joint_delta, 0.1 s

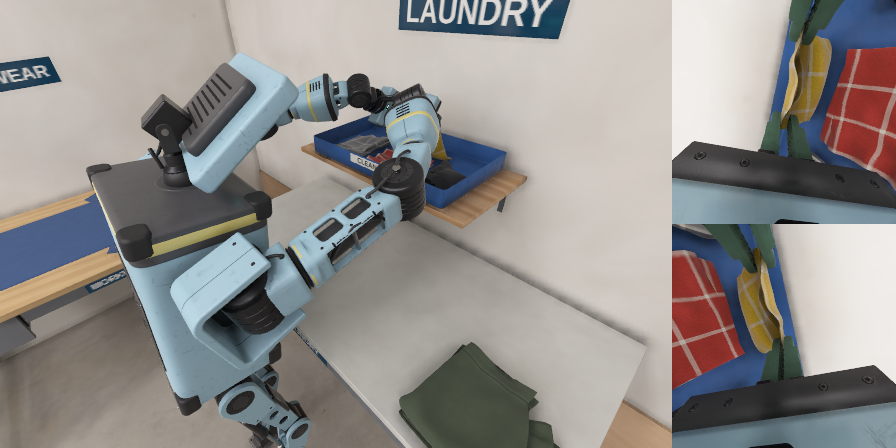R joints 113 11 -88 52 -109 55 -48, 728 -62 491, 80 22 -56, 58 0 82, 3. L joints 116 8 -93 51 73 -54 -44, 726 45 486, 80 -18 -57, -58 -1 -81, 11. Torso joints 517. Base. Camera -108 -645 860, 49 64 -59, 77 -64 -6

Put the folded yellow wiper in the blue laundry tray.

R501504508508531538486497 L501508508517523464497495 B500500500
